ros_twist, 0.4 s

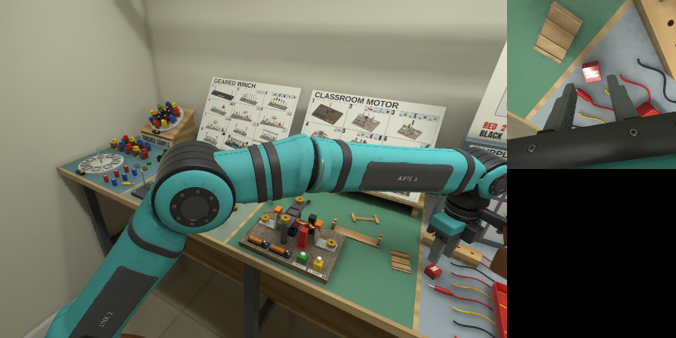R 438 -813 70, 0 0 -100, 62 -78 0, 40. Camera -124 -495 558, 85 21 -49, 25 -97 1

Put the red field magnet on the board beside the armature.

twist: {linear: {x: -0.001, y: 0.001, z: -0.011}, angular: {x: 0.00, y: 0.00, z: 0.01}}
gripper: {position: 0.040}
